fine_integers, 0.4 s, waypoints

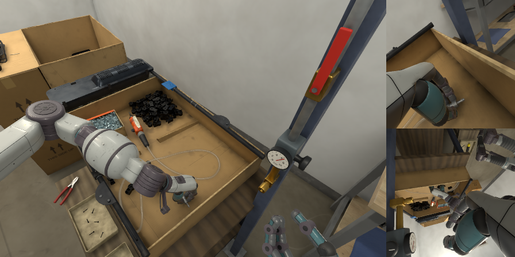R 731 -317 411, 51 84 20, -51 47 -72, 18, tips 21 39 153, 29 77 155, 6 77 154. L 734 6 28, 0 0 -100, -98 20 0, 11, tips 21 -39 153, 30 -70 155, 6 -71 154. Camera 481 -291 853, 49 49 -72, 71 -70 0
73122,-31702,41144,-10991,8265,1685,1824,2140,3877,15315,2944,7735,15479,608,7747,15432,73397,615,2751,19793,-24328,28,1117,2063,-3929,15343,3047,-7040,15483,638,-7131,15359

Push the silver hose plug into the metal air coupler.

73220,-31701,41081,-10991,8272,1691,1840,2130,3869,15275,2946,7730,15481,613,7667,15449,73483,589,3817,19827,-24354,60,0,2362,-5886,14749,2958,-5697,14972,652,-6746,15186
